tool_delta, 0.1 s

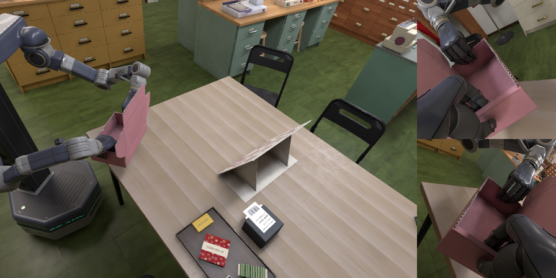R -336 835 683, 3 99 13, 20 -14 97, 4, tips 15 33 123, 20 52 125, 4 53 125, -13 53 122, -29 54 109. L -290 835 908, -3 99 -14, 21 14 97, 4, tips 15 -35 123, 20 -54 125, 4 -54 125, -13 -55 122, -28 -56 109. Base. Camera 992, 8 71 70, 99 -11 0

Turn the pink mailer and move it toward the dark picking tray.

R500500499500500501496t502518493i501488495m500496498r501497499l502498500 L500503499500500499496t502483494i500513494m500505498r500503499l501502499 B506478514
